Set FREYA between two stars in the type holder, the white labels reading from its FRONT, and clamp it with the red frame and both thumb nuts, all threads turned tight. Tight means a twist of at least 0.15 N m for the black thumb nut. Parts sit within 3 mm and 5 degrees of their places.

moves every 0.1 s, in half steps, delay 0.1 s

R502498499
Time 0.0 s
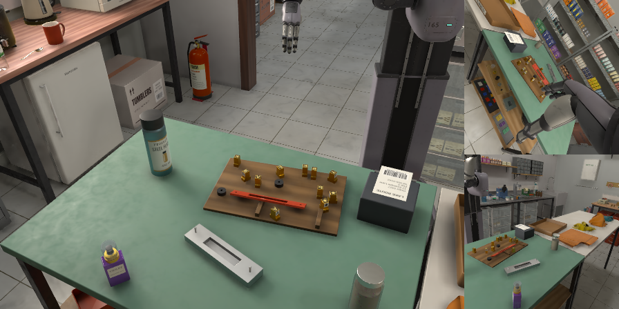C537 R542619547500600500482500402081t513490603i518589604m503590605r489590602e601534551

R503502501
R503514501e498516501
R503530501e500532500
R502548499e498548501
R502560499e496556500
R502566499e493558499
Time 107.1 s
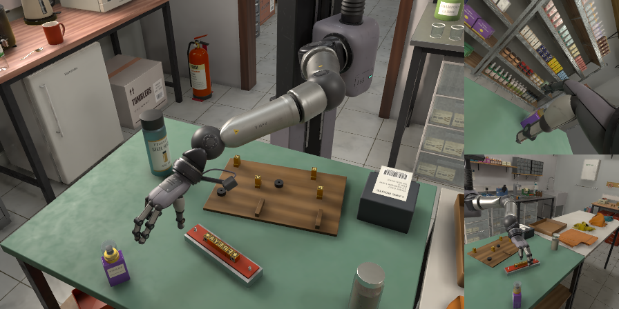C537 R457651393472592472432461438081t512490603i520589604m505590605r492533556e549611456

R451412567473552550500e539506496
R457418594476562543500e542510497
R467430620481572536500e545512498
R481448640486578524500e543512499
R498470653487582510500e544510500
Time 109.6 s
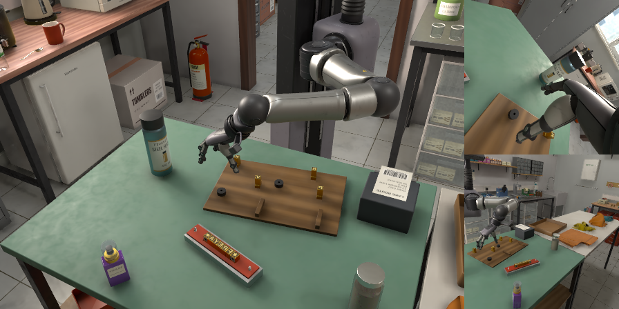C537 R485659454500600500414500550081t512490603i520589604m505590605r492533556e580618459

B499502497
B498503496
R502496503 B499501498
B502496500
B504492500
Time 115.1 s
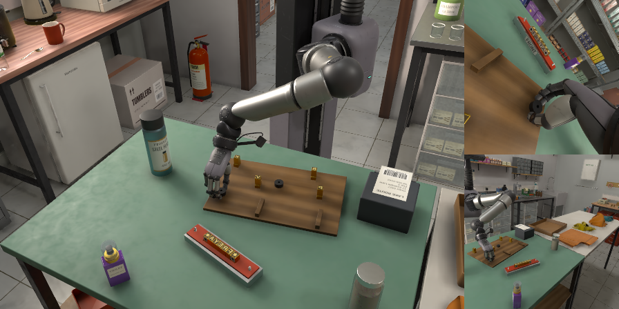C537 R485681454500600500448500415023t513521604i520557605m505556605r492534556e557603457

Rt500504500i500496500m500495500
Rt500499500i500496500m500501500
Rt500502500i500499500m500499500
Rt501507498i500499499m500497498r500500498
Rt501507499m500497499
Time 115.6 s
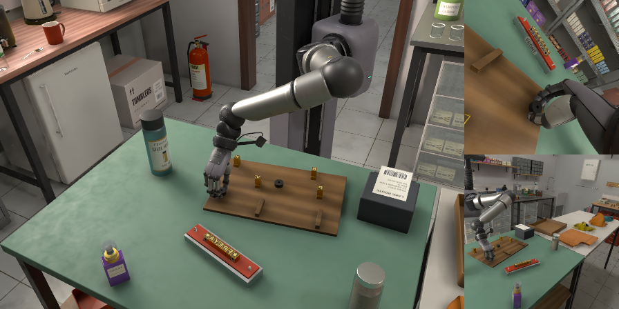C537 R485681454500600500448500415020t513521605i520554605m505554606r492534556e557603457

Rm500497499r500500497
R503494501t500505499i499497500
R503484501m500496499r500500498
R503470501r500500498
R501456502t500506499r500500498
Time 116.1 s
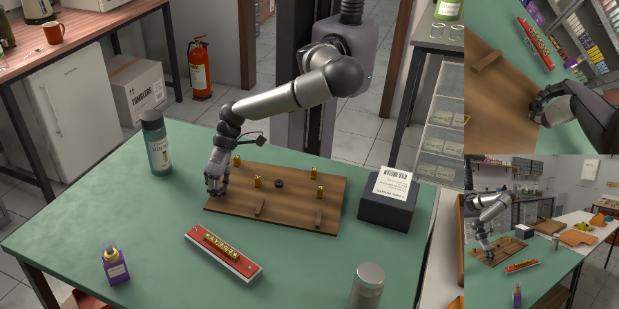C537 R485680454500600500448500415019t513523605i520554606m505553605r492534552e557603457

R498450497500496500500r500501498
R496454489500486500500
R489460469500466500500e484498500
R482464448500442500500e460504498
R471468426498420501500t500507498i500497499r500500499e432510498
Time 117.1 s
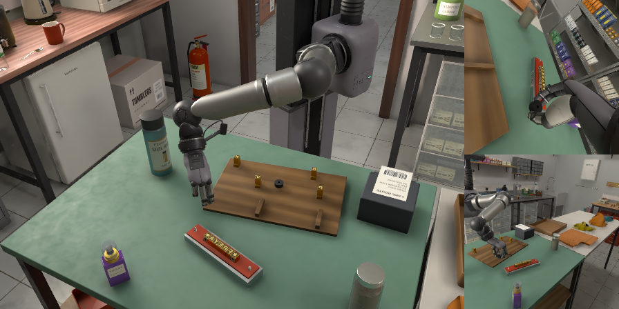C537 R476668432500600500529500404019t513523604i520554605m505553605r492535549e540604458

R473520425498418501500e383560538
R482518446498438501500e405554539
R488514463498458501500e426548536
R495512480
R499508491
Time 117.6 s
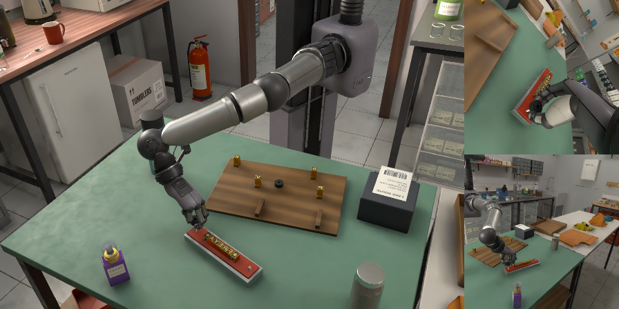C537 R471672419500600500572500431019t513523604i520554605m505553605r492536548e518615465

R502506496
R503504501
R503502501
hold
hold
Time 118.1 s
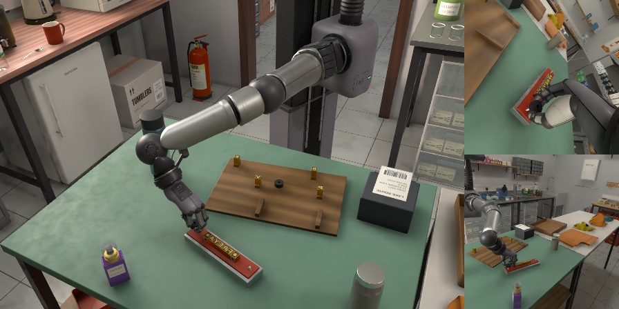C537 R471674418500600500573500432019t513523604i520554605m505553605r492536548e516617466

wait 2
R502498503
hold
R503498505
hold
R502500503
hold
R501502502
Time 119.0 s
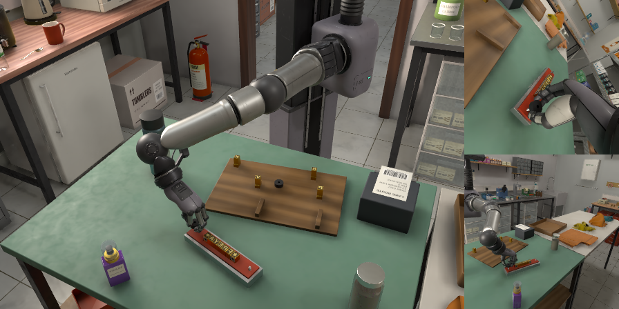C537 R471674419500600500573500432019t513523604i520554605m505553605r492536548e516617466

R503502501
R503504501
hold
R501502502
R503502501
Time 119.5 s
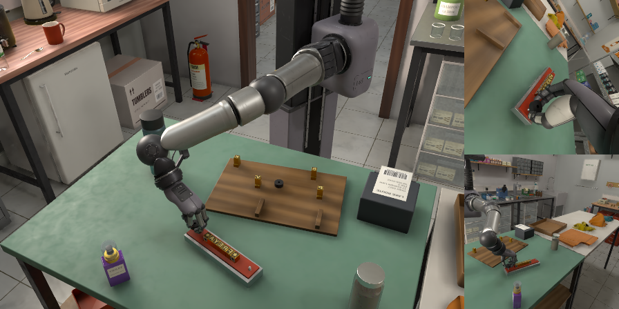C537 R471675419500600500573500432019t513523604i520554605m505553605r492536548e516617466

hold
hold
hold
hold
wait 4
R504502502t501508498i499496498m500495498
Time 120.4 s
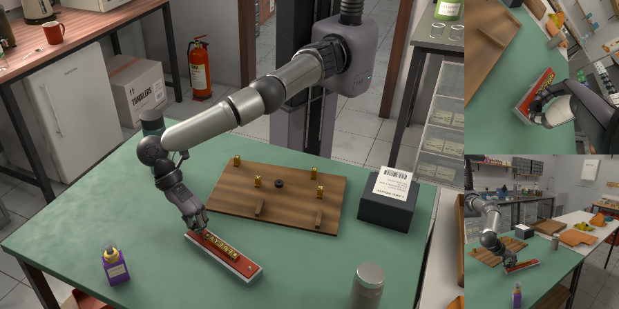C537 R471675418500600500573500432019t513523604i520554605m505553605r492536548e516617466

R504508502500502500500r500500499
R504508502500504500500t501509498i499496499
R503504501500508500500
R503500501500524500500
R503500501500548500500
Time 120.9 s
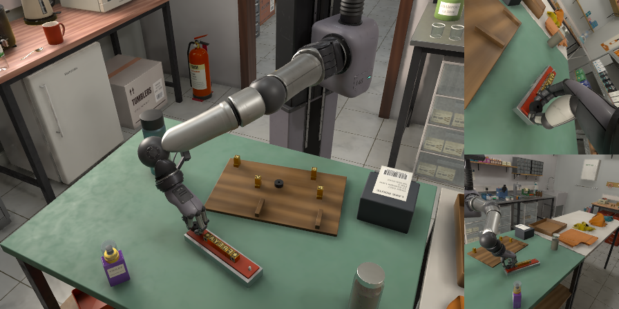C537 R471676419500600500571500430018t513522604i520553605m505553605r492536547e516617466

R503500501500584500500e571464463
R503500501500616500500
R503500501500636500500
R503500501500644500500e620466468
R504500502502646499500
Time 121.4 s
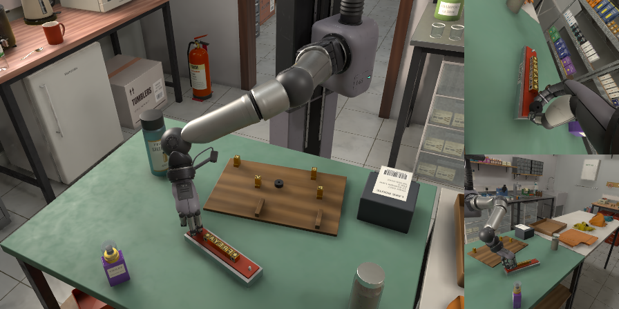C537 R471676419500600500509500400018t512522604i520553605m505553605r492536547e531610459

R504500502502646499500
R504500502500634500500
R504500502499618503500e575500494
R504500502499606503500
R504500500499602503500
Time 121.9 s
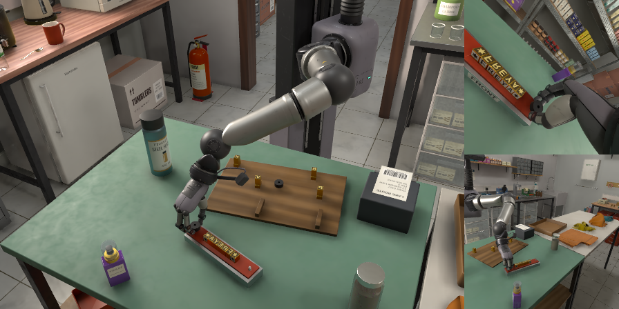C537 R471676419501600500423501436018t512523604i520554605m505554605r492536547e553607456

R504500500498602501500e548592486
R504500500500606500500
R504500500500614500500
R504502500500626500500
R504502500501634502500t503507499e425566502
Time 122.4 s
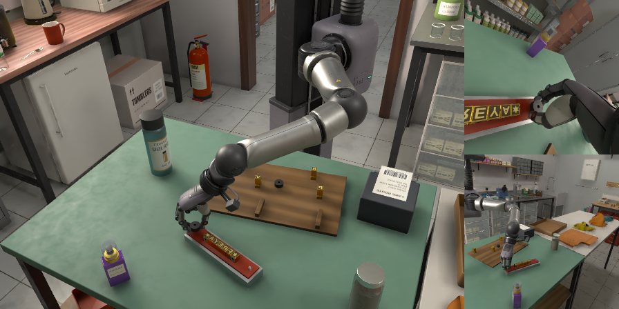C537 R471676419501600499400501507018t512524604i520554605m505554605r492536547e561622454

R504500500501636502500
R504500500503622501500
R503500501503600501500
R503500501501564502500
hold
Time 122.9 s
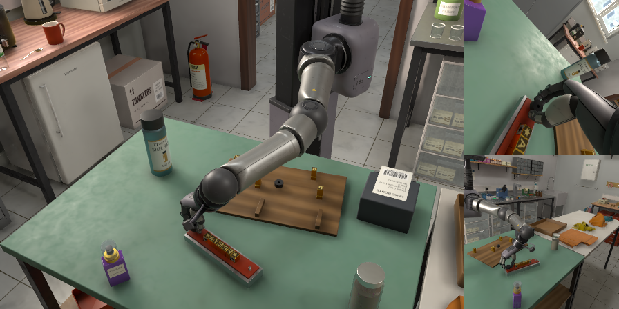C537 R471676419500600500440500580018t513524604i520555605m505554605r492536547e540629455

hold
hold
hold
R502500499499498498500t501506499m500495499
R500500500501496497500t500502500i500498500m500498500
Rt500499500i500501500m500501500
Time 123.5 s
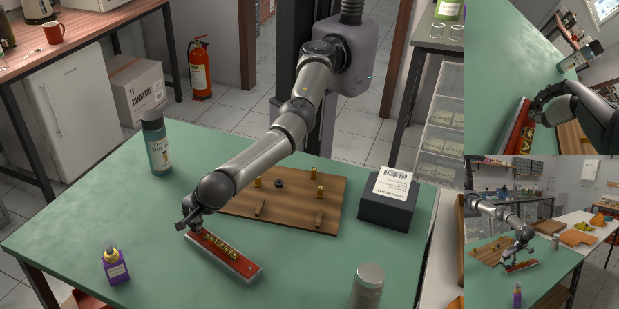C537 R471676419500600500447500585018t513524605i520554605m505554606r492536547e533629457

R502500499500492500500t500498500i500502500m500502500
R502500499500478500500t500497500i500504500m500503500
R502500499500456500500t500496500i500504500m500504500e572510481
R503498501500424500500t500495500i500504500m500506499r500499503
R502498503498396501500t500497500i500503500m500504499r500498505e626504482
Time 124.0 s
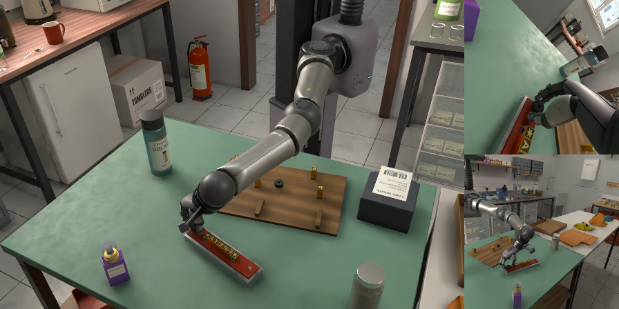C537 R471677418501600500438500578025t513520605i520558605m505558606r492536547e538629456

R502496503498376501500r500498506
R501496506499370503500r500499505e596460498
R499496505502374503500
R499496505502384503500r500500502
R499496505502392503500e481386511
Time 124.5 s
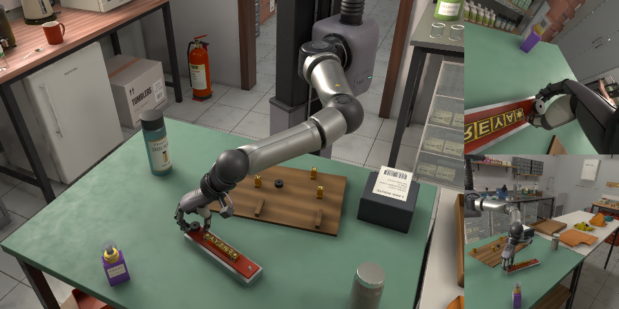C537 R471677418502600499400502506032t513517605i520561605m505562605r492534554e560624454

R500498504499396503500e452390516
R500498504499398503500
R499500503501390502500e425442518
R501498502501380502500
R500498500499370503500
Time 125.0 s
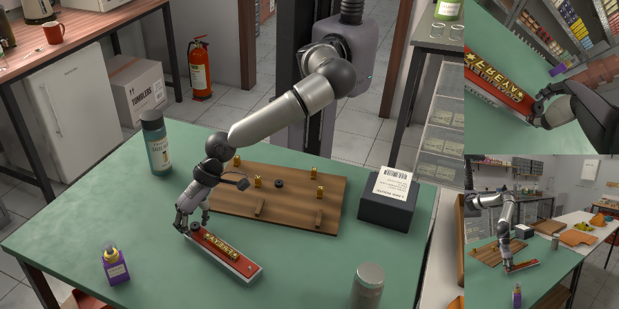C537 R471677419501600500424501435032t513517605i520561605m505562605r492534555e552603457

R500496500497366502500e398508520
R501498502498364501500
R502498503498364501500
R502498503498366501500
R502498503498368501500
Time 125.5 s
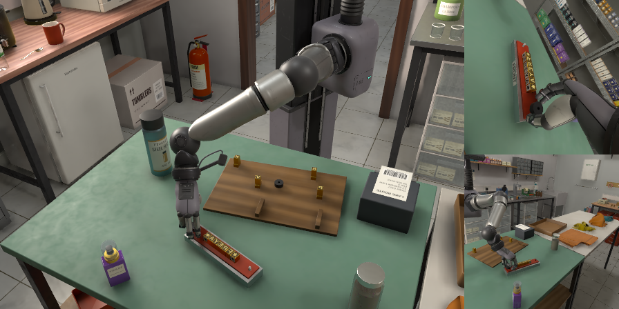C537 R471677418500600501510501400032t513517605i520561605m505562605r492534555e531604461

R502498503500384500500
R502498503500406500500
R502496503500440500500
hold
hold
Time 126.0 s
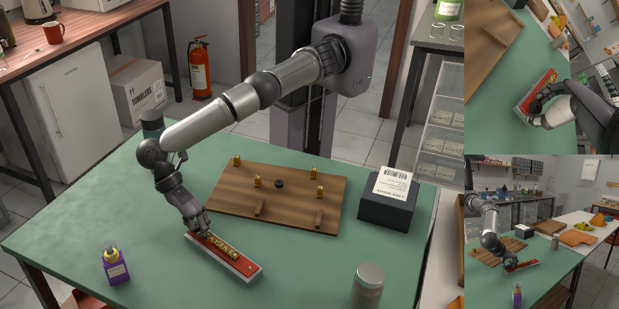C537 R471676418500600500577500437031t513517605i520561605m504561605r492534555e512616469

Rm502501501
hold
hold
Rt500506500i500494500m500496500
R503500498501504502500m500495500
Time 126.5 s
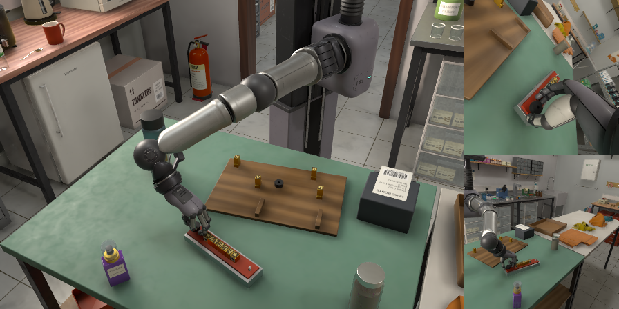C537 R471676419500600500580500440031t513518605i520561605m505561605r492534555e511618470

Rt499506500i500494500m500495500
R504498500500508500500t499501500i500494500m500495500
R504498500500522500500i500494500m500495500
R503498501500544500500i500494500m500495500e542468473
R502498499500576500500i500500499m500495500
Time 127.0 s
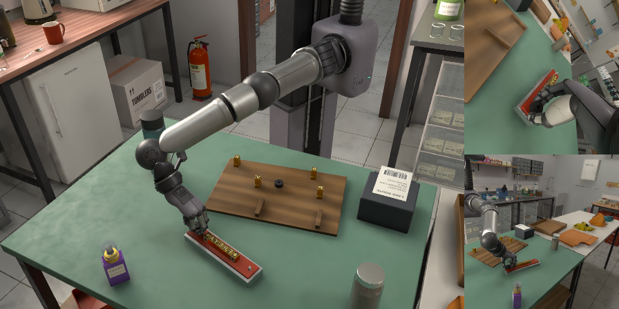C537 R471676419500600500575500434020t512520605i520552606m505553605r492534555e512616469

R501498502500606500500m500497500
R501498502500624500500t501508498i499495499m500498499e601438462
R502498503501632502500t502513497i499493499m500497498r500500498
R501500502501634502500t502513497
R501500502501634502500i499494498r500500497e606476476
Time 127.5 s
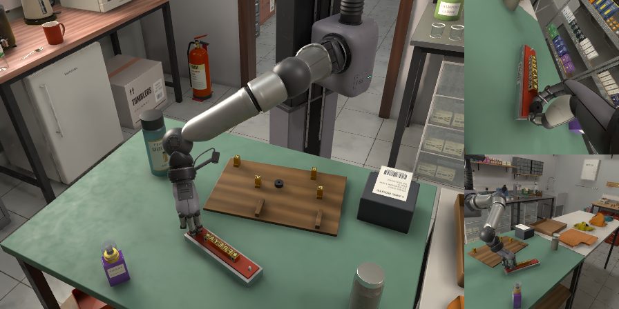C537 R471676418500600500506500400018t511521605i520551606m506552605r492534554e530604461

R502500503500634500500
R502500503500632500500m499496498r500500498
R504500502500622500500m499495498r500500498e578512487
R503498501500610500500
R503498501498600501500t503510498i498492498r500500498
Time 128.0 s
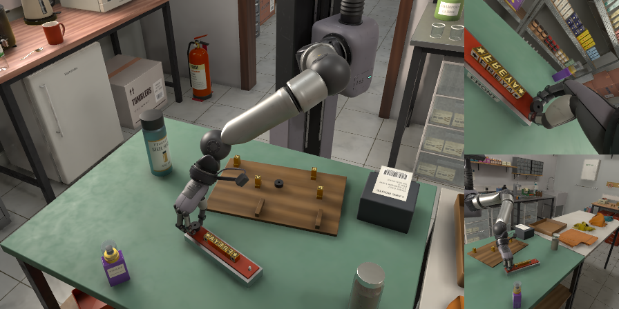C537 R471677419501600501423501436018t511522605i521552606m505553606r492534551e550602457

R503498501501598502500
R504500500501600502500r500500498
R504500500503610501500
R503500501502620499500e466602494
R503500501502630499500r500501499
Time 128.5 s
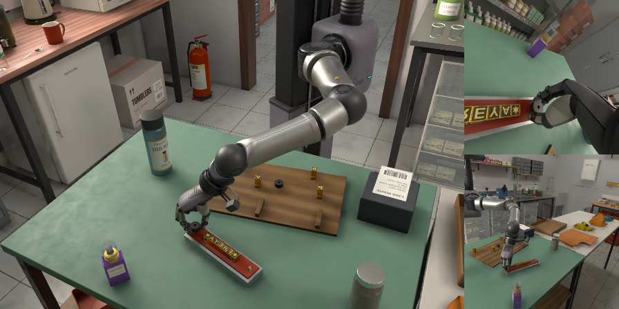C537 R471676419501600500400501505018t512522605i520552606m505553606r492534549e561619454

R503500501503634501500
R504500500503622501500
R504500500503602501500
R504498502503568501500t503509498m500493497r499501499
R504498502502536499500
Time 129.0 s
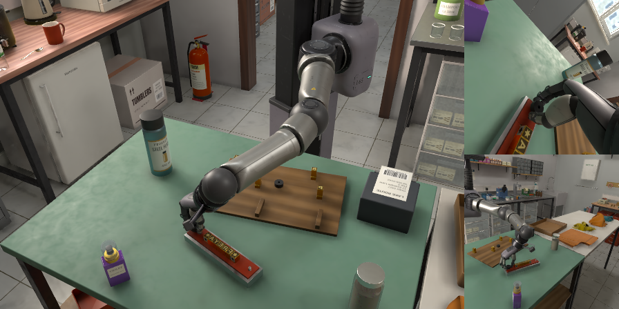C537 R471677419500600499439501579018t511523605i520552606m505553606r492535548e540628455

R505498501502514499500
hold
hold
hold
R504500500500498500500t502506499i499494498m500496498
R504500500500496500500t500502500i500498500m500499500
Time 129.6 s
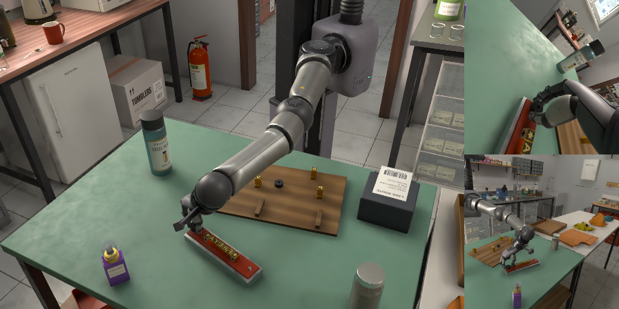C537 R471676419500600500448500585018t512522605i520552606m505553605r491536547e532628458

R504498500500494500500t500499500i500501500m500501500
R503498501502490499500t500498500i500502500m500502500
R503500501502476499500t500496500i499503500m500503500
R503500501502456499500t500495500i499504500m500504500e569508483
R503500501500424500500t501496500i499509499m500507500r500499504
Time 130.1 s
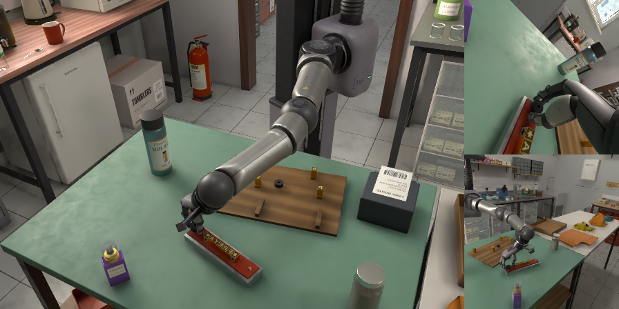C537 R471677419500600500443500582023t512520605i520555607m505556606r491536547e535628457

R503498501500396500500i500506499m500505500r501498505e623502484
R502496503500376500500t501500500r501498506
R501494506501370502500i501500500r500499505e589454497
R500496507499376503500
R497496506500386504500i500499500
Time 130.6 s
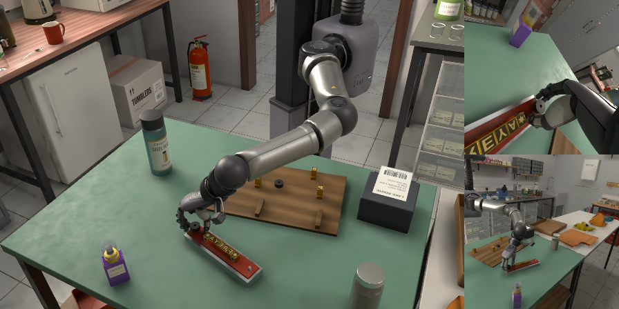C537 R472677418502600500403502524033t513517605i520562606m505562606r492533553e558625453

R498498504500396504500m500499499e474382515
R498498504502400503500e442380524
R500498504501402502500
R500498504501398502500e414422531
R502498503501388502500
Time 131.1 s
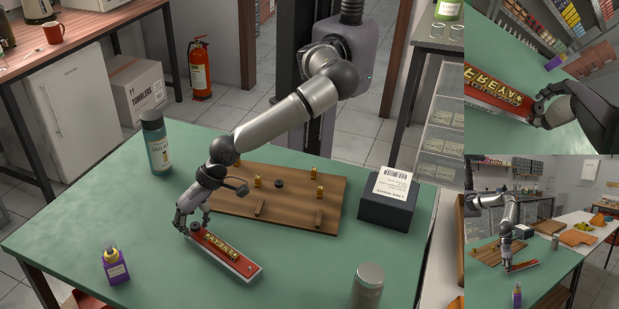C537 R471677418501600500414501449032t513517605i520562606m505561605r491534555e553602457

R500498500499376503500e409488523
R500498500499368503500
R500498500498366501500
R501498502498366501500
R502498503498366501500
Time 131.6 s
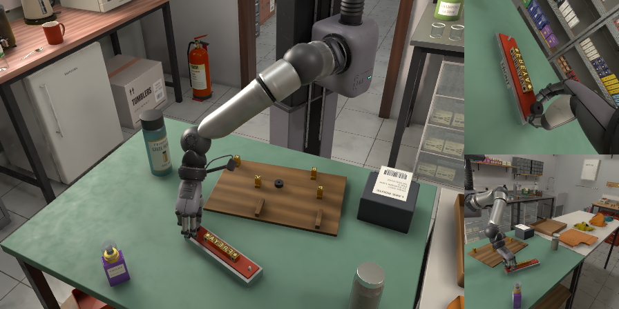C537 R471677418500600501484501401032t513517605i520562606m505561605r491534555e534597462

R502498503500366500500e399576529
R502498503500378500500
R502500503500398500500
R504498502500430500500
R503496505500462500500
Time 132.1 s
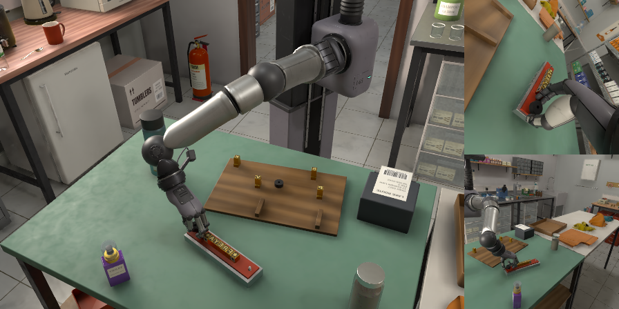C537 R471677418499600500569501428032t513517605i520562606m505561605r491534555e514611468

Rm501502501
R505500504500496500500
hold
Rm502502501
hold
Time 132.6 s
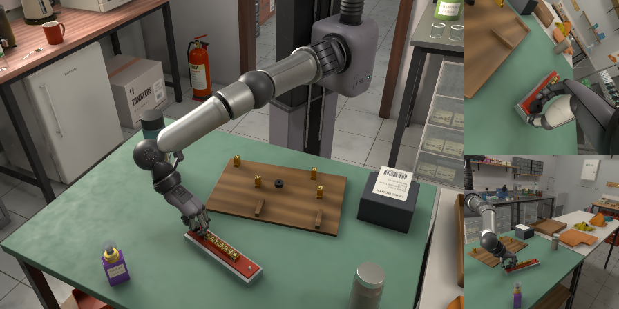C537 R471676419500600500580500440032t513517605i520562606m504561605r491534555e510616471

Rt500505500i500494500m501497501
R504500500500502500500t500506500m500495500
R504500500500504500500t500506500i500493500m500495500
Rt500506500i500493500m500494500
R503496501500508500500t500500499i500493500m500494500
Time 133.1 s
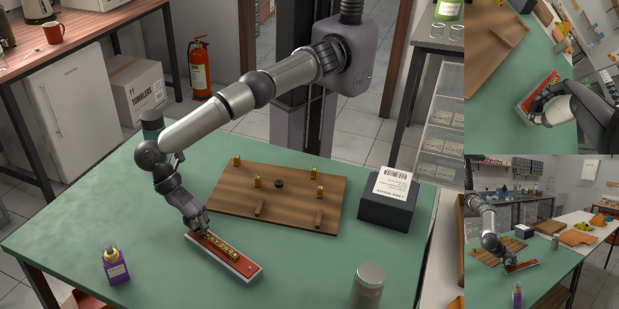C537 R471677419500600500580500439021t513522605i520555606m505556605r491534555e510616471

R504498500500522500500t500500499i500498499m500494499
R503498501500544500500t500505499i500496499m500499499
R503498501501576502500t501511498i499495498m500498499e561436469
R501496502501604502500t501513498i499495499r500500498
R503496501501624502500t502511498
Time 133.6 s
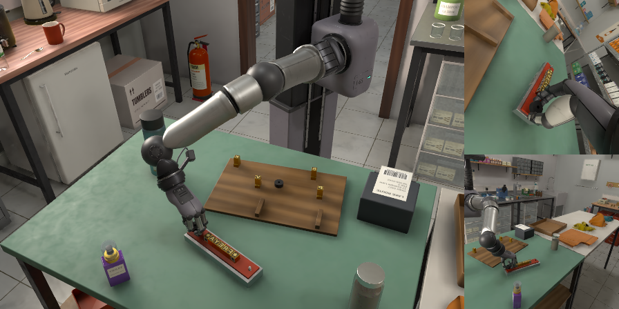C537 R471677418500600500559500419018t512522605i520552606m506552605r491534555e515610468

R503496501500632500500i499495499m500497499r500500497e597438472
R503498501500634500500t503512497i499494498
R503498501500634500500m499496498r500500498
R504498502500632500500r500500498
R504498502500630500500t504512497r500500498e598508473
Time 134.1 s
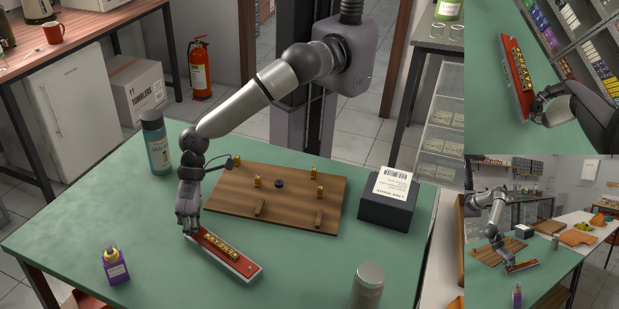C537 R471677419500600501468501405017t511523605i520552606m505552605r491534551e535597462

R503498501500620500500i499493498r500501498
R504498500499608503500
R503496498499600503500e588602465
R503498498499600503500r500501498
R503498498500602500500
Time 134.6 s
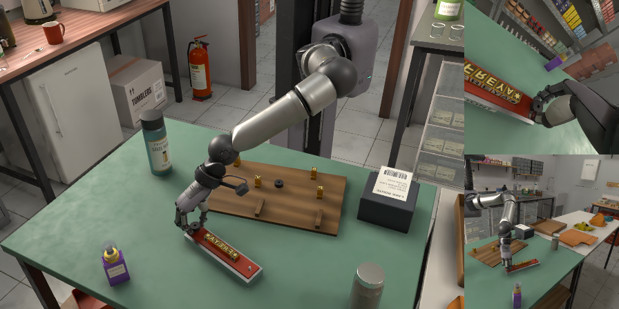C537 R471677419501600500409501459017t512523605i521553606m505553605r491535549e554603457

R503498498500608500500
R503498498500618500500e476604495
R502498499501628502500
R503498498503634501500
R503498501503624501500
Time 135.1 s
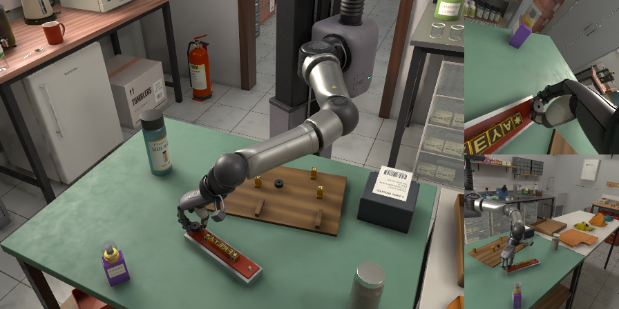C537 R471677419501600499408501539017t511524605i521553606m505553605r491535547e557627454

R503498501503604501500
R503498501503572501500t505510498i498491497m500494498r500501500
R503498501501540502500
hold
hold
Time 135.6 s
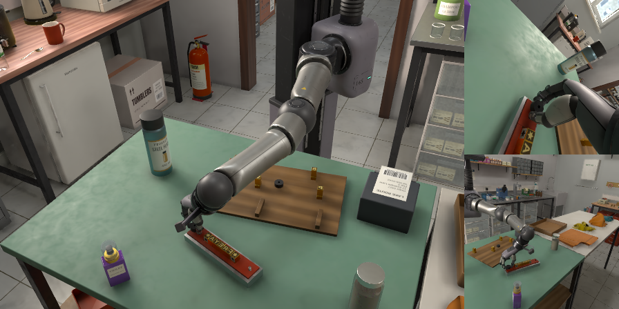C537 R471677419500600500446500584017t511524605i520553606m505553605r491536547e533628457

hold
R503498501
hold
hold
hold
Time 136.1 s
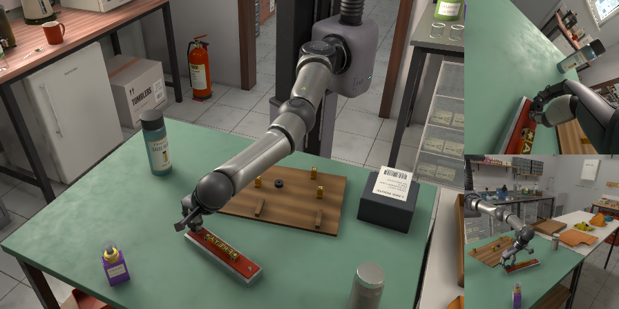C537 R471677419500600500447500585017t512524605i520554606m505553605r491536547e533628457

Rt503508498i499493498m500496498
R502498499500496500500t501503500i500498500m500499500
Rt500499500i500501500m500501500
R502498499500492500500t500498500i500502500m500502500
R503498501502478499500t500497500i500503500m500503500
R503498501502456499500t501495500i500504500m500504500e569508483
R503498501500422500500t501495499i500506499m500507499r500499504
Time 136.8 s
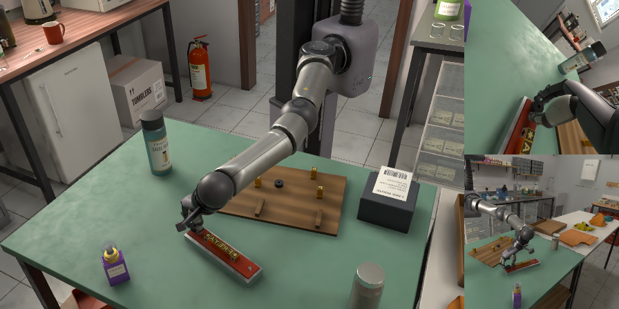C537 R471677419500600500443500582022t512521605i520556606m504555606r491536547e535628457

R503498501500394500500m501506499
R502496503500376500500m501503500r500499504e614480489
R501496506501370502500i500501500r500499504
R499496505500376504500r500499504
R499496505500386504500t500500501i500499500e513400506
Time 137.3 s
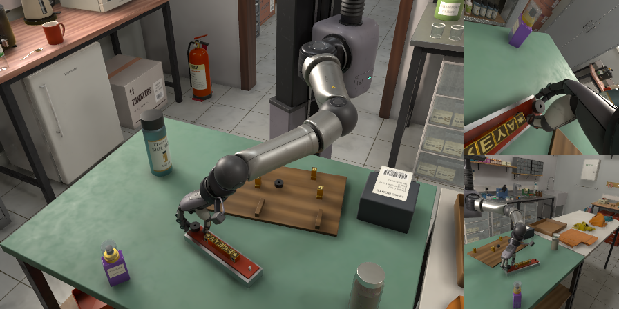C537 R471677418502600500403502524033t513517604i520562605m505562605r491535552e558626453

R499496505500396504500
R498498504501400502500t500501500e442378524
R499500503501402502500
R500500504501396502500e412422532
R502500503501384502500
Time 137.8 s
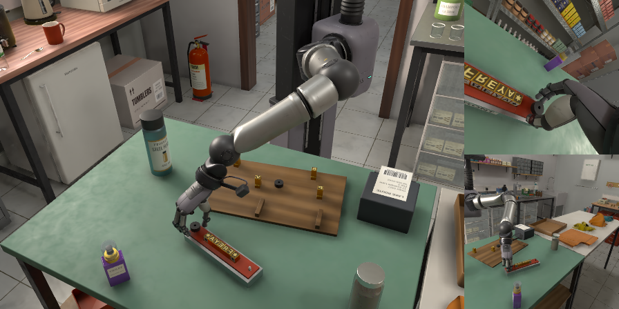C537 R471677418501600500414501449032t513517604i520561605m505562606r491534555e553602457

R501498502499372503500e407488524
R502496499499366503500
R500496500498364501500
R501498502498364501500
R502498503498366501500
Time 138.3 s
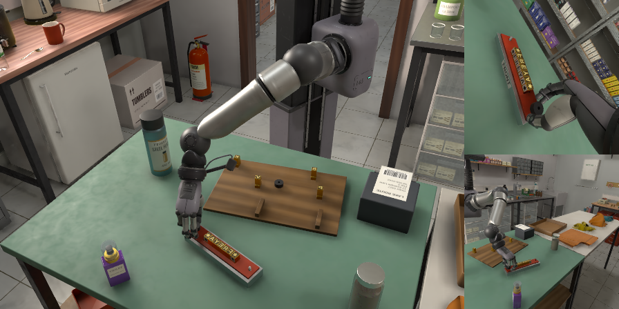C537 R471677418500600501486501401032t513518604i520561605m505562606r491534555e534598462

R502500503500366500500e401578529
R502498503500380500500
R502500503500400500500
R502496503499434498500
R503498505500464500500
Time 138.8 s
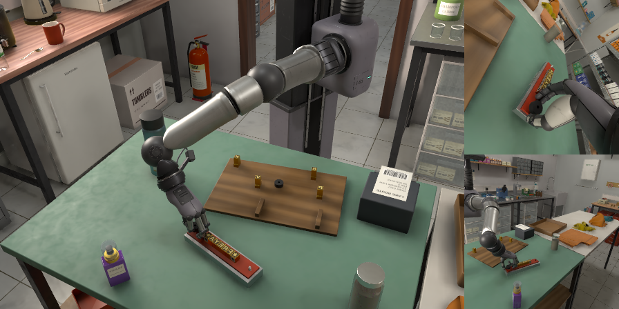C537 R471677418499600500570500429031t513517604i520561605m505561605r491534555e514612469

hold
hold
hold
Ri500499500m503500500
R507500505500502500500t500504500i500495500m502496500
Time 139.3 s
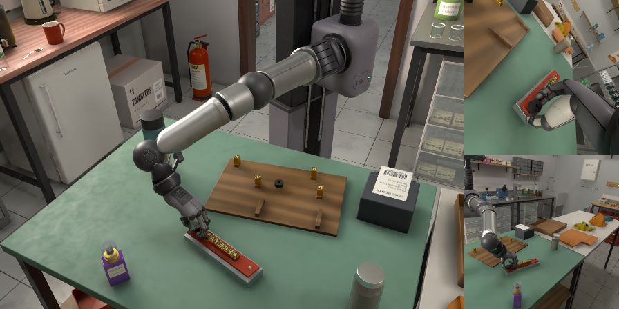C537 R471676418500600499580500440031t513517604i520561605m503561605r491534555e509617471

R507500505500504500500m502496500
Rt500504500i500495500m500496500
R504498500501508502500t500504500i500495500m500495500
R502498499500522500500t500499500i500495500m500495500
R503498498500544500500i500494500m500495500
